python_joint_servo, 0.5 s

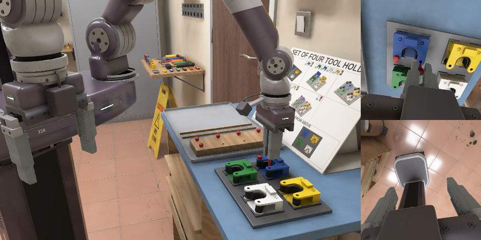R joints -7 -5 23 127 0 35 7, 311 -159 230, 0 0 -100, 0 -100 0, 94. L joints 14 36 30 81 0 32 36, 478 294 83, 1 1 -100, 76 -65 0, 11. Torso joints 784. Base. Camera 706 -377 444, -56 74 -37, 81 59 -4
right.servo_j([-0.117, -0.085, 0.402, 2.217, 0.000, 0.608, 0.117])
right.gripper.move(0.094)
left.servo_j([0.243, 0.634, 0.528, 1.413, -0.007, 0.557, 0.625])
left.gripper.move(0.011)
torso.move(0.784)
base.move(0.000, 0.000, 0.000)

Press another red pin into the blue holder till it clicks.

left.servo_j([0.247, 0.644, 0.528, 1.406, -0.007, 0.555, 0.622])
left.gripper.move(0.000)
